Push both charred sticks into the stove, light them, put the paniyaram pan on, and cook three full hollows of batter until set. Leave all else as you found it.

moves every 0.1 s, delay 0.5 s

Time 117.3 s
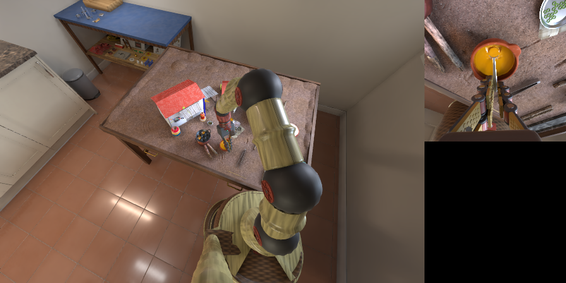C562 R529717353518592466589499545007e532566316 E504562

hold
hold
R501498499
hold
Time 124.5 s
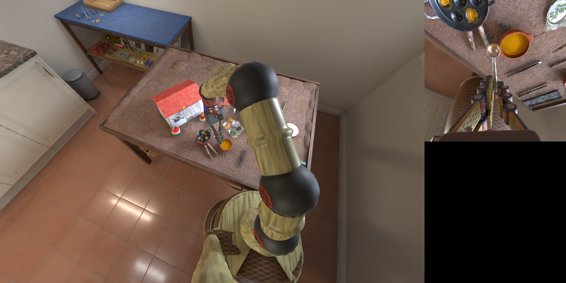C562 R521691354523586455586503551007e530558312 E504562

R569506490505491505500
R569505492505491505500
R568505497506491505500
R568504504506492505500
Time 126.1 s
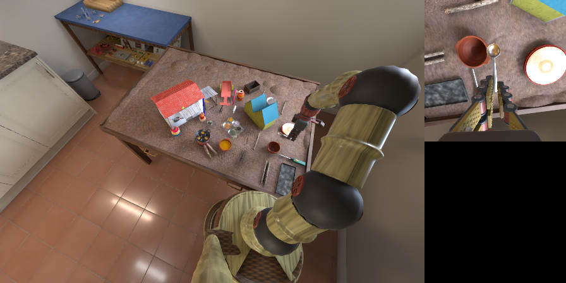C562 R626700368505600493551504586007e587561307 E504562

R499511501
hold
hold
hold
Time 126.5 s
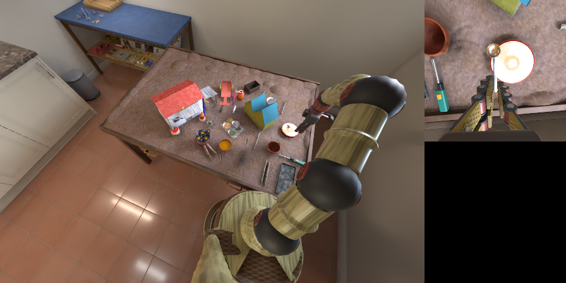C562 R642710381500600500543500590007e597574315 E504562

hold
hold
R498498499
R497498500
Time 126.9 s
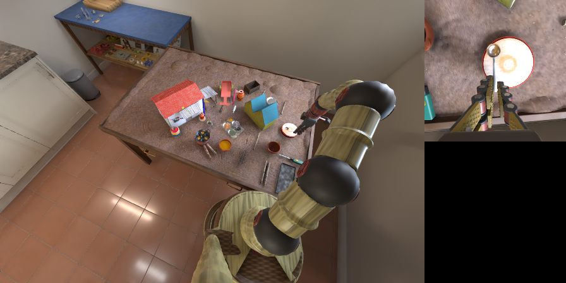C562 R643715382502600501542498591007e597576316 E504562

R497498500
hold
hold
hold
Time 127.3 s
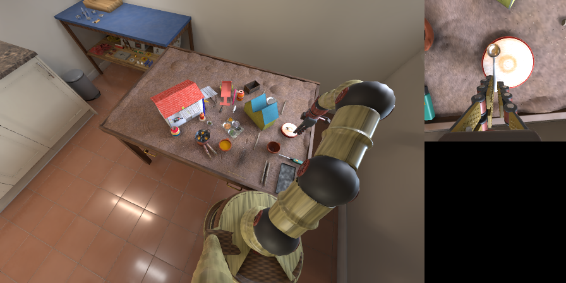C562 R642715382501600501542498591007e597576316 E504562

hold
hold
hold
hold
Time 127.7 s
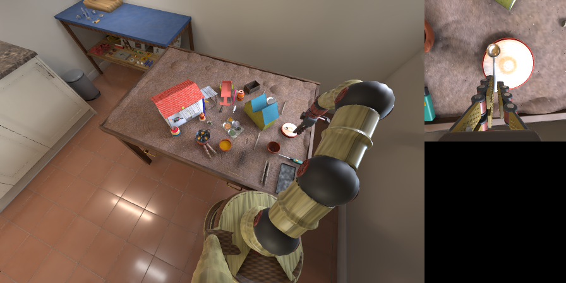C562 R642715382502600501542498591007e597576316 E504562

R499506498
R499513498
R498516498
R499511499501500500500
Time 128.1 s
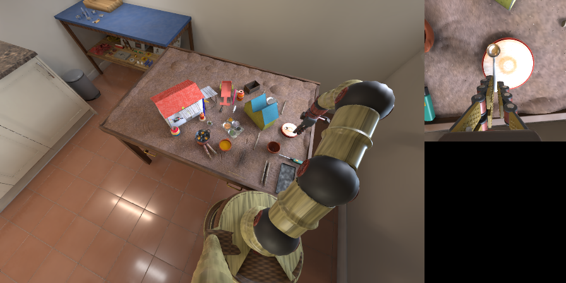C562 R642715382501600501542498591007e597576316 E504562

R499508498
R499505498500500500510
R499502499500500500509
hold
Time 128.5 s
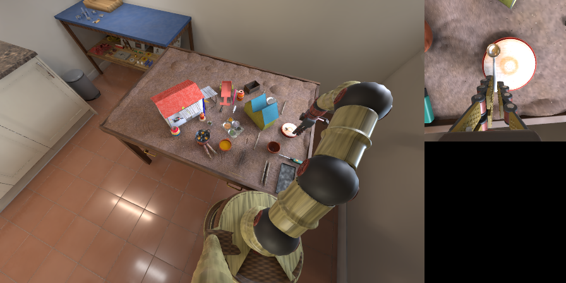C562 R642719382501600501542499591007e598579317 E504562

hold
hold
hold
hold
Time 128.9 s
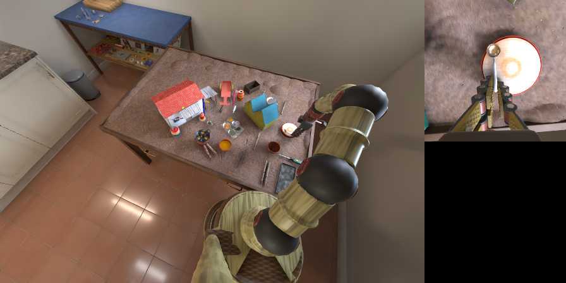C562 R642723382501600501542499591007e599581318 E504562

hold
hold
hold
R498491498
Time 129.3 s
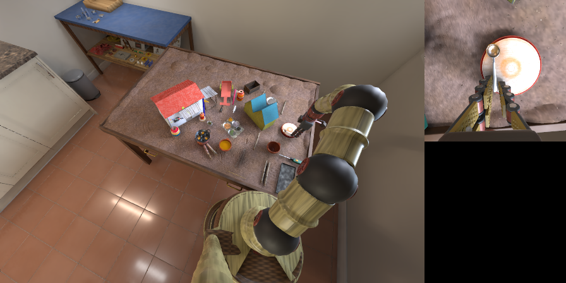C562 R642723382501600501542498591016e599581318 E504562

R498480498
R494462497501502500500
R485451492500504500540
R469454484500509500540
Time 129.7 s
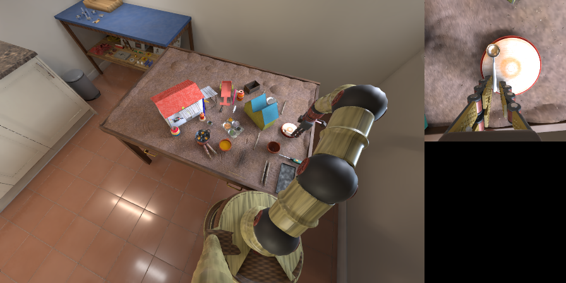C562 R642723382501600501542498591015e599581318 E504562

R454466475500514501540
R443483469499517501540
R440492469499518501540
R438499470499519501540
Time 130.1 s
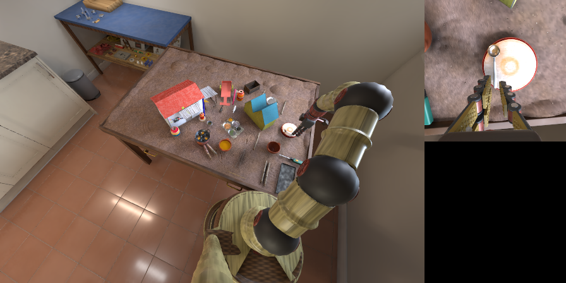C562 R640713381501600502544498590016e594571313 E504562

R437499473499520501540
R434499476499520502540
R433498481499519502540
R433498487499519501540
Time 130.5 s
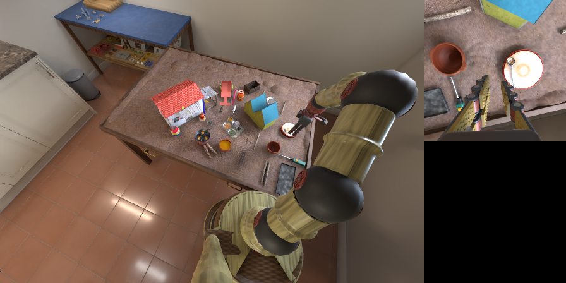C562 R622701372501600502561497579030e582557304 E504562

R432499492499519501534
R432499497500519502500
R432499500500519502500
R432498502500519502500
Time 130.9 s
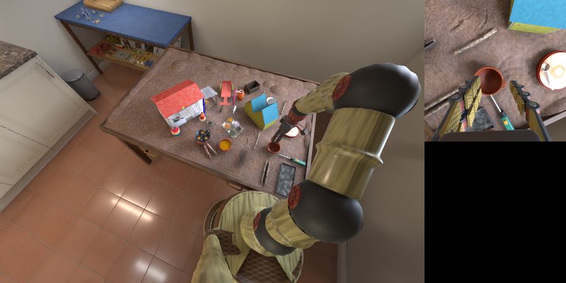C562 R595701362501600502581498559066e569550298 E504562

R432498503499519502500
R432498504499518502500
R434501504500518502500
R442513503500516502500
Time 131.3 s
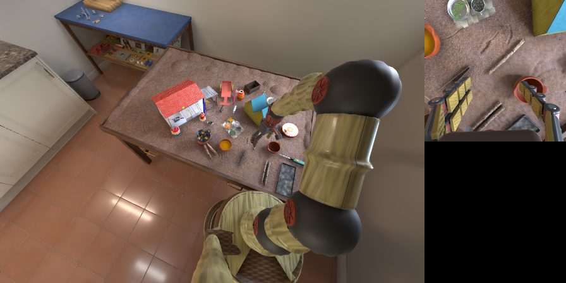C562 R568701360501600501594498535101e556548297 E504562

R454524502500512502500
R474527501500507502500
R491521500
R500511499
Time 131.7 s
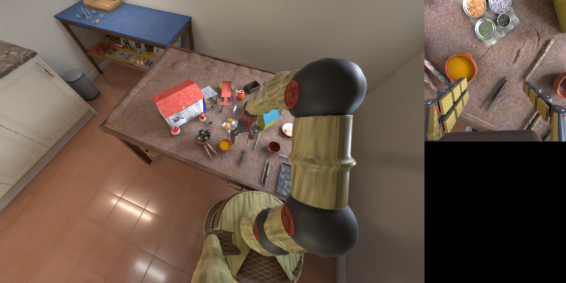C562 R540701362501600500600499508104e543549298 E504562

hold
hold
hold
hold
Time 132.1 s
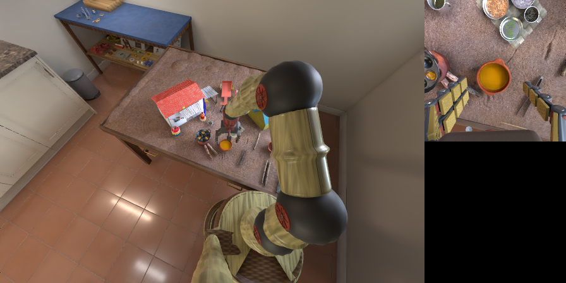C562 R524710363501600500600499493104e537555305 E504562

hold
R502499499
hold
R502499499
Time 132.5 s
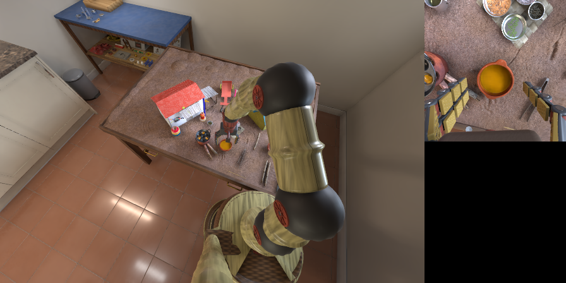C562 R524712363500600500600500493104e536556306 E504562

hold
hold
R501498499
R501501499
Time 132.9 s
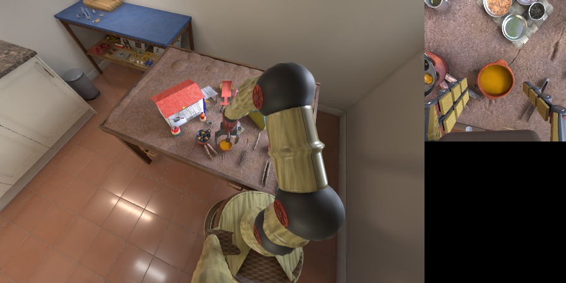C562 R524712363500600500600500493104e537556306 E504562

R500507499
R500515499
R500521499500499499500
R500521499
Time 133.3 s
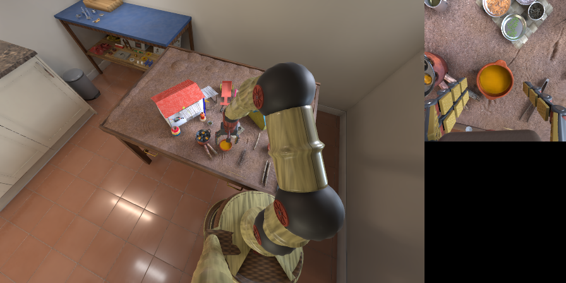C562 R524712363500600500600500493104e537556306 E504562

R500517498
R501510498
hold
hold
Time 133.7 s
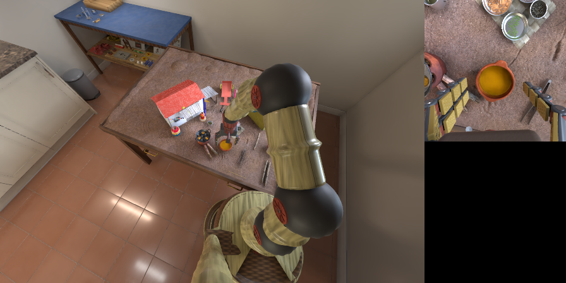C562 R524717363500600500600500493104e536560310 E504562

R501498499
hold
R501499499500500500467
hold
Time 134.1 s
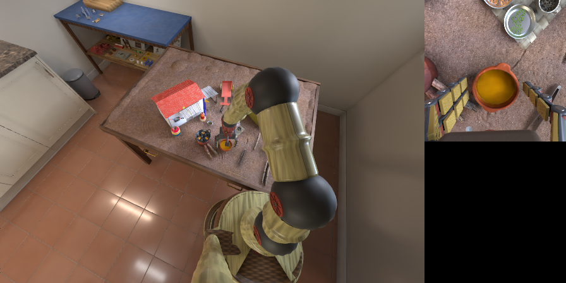C562 R524724362501600500600499494104e535563312 E504562

hold
hold
hold
hold
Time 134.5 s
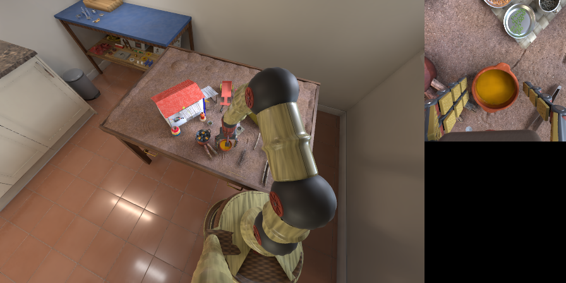C562 R524724362501600500600499494104e535563313 E504562

hold
hold
hold
hold
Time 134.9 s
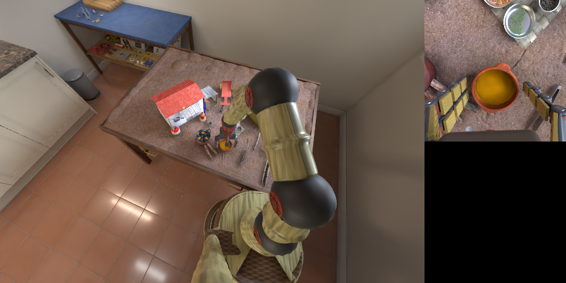C562 R524724362501600500600499494101e535563312 E504562

hold
hold
hold
hold
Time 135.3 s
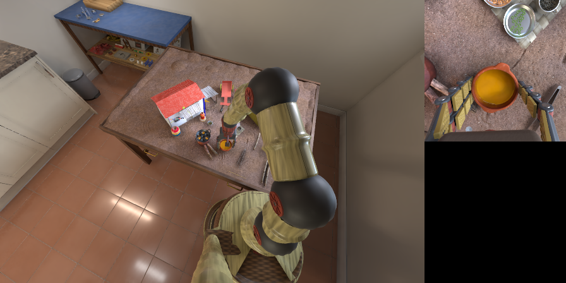C562 R524724362501600500600499494082e535563313 E504562

hold
R501494499
R501487499
R502476499
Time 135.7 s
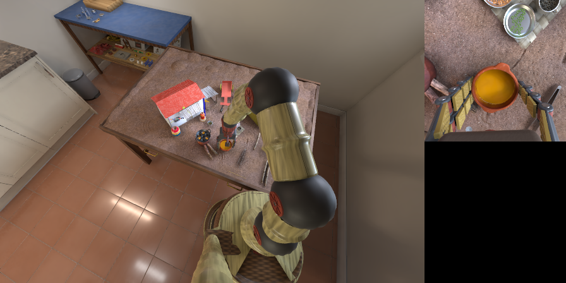C562 R524724362501600500600499494081e535563313 E504562

R506467498500501501500
R516461497500502501500
R527462495499503500500
R537472493499504500500
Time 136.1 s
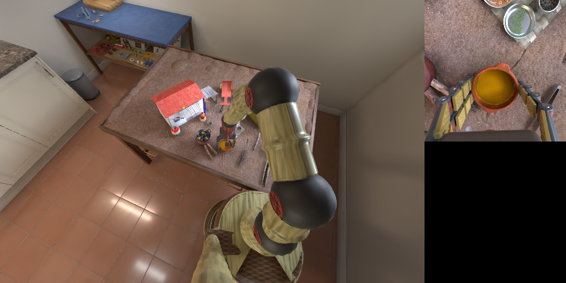C562 R524723362501600500600499494081e535562311 E504562

R545484492500505499500
R549493490500505499500
R550497490500505499500
R550498490500506499500
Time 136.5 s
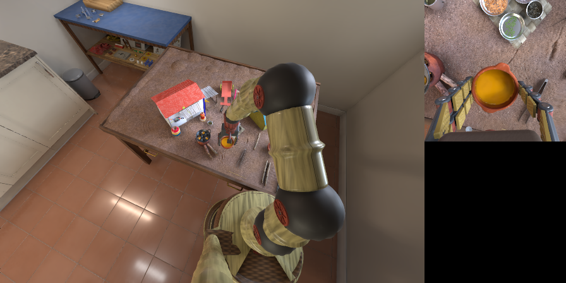C562 R528710362500600501600500492081e541552302 E504562

R550499489499506499500
R550499490500505499500
R550499491500505499500
R550499490500505499500
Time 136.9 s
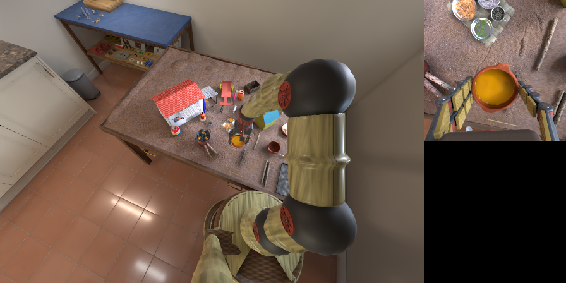C562 R546704358499600500599501486081e550549298 E504562

R550499491500506499500
R550499493500506499500
R551499496500506499500
R550499501500506499500
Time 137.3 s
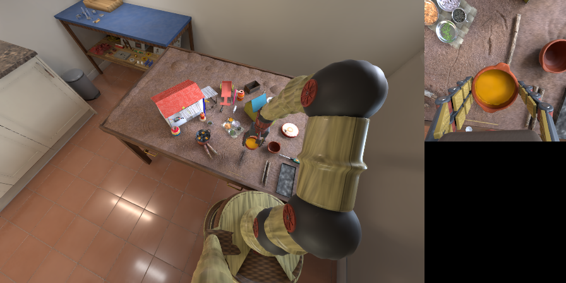C562 R567704354499600500598501478081e559548296 E504562

R549500506499506499500
R548499514500506498500
R546499520500506498500
R542498527500507499500
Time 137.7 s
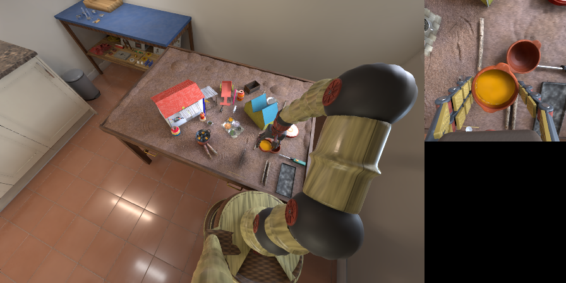C562 R587704351499600500595501470081e569549295 E504562

R537499532500507499500
R533499537500506499500
R529499539501505499500
R527498541501505499500
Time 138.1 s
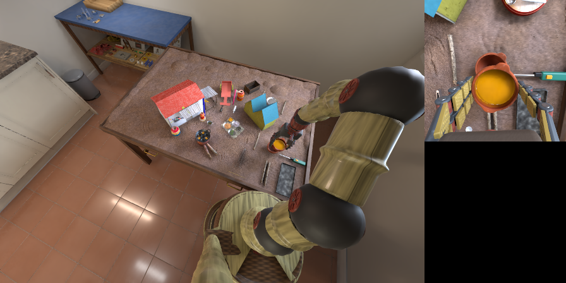C562 R607704355499600500592501462081e578553299 E504562

R526498541501505499500
R526498541501505499500
R525500539501505499500
R520507532501505500500
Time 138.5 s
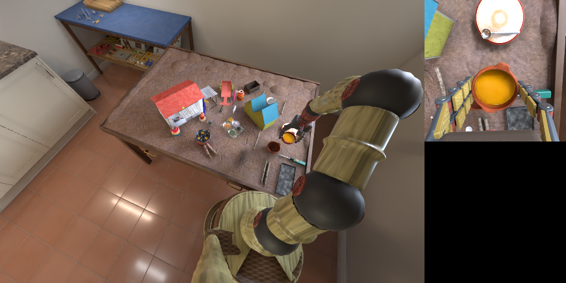C562 R622705368499600499589500454081e586561307 E504562

R513514523
R506515512501501499500
R501510504
R499504499
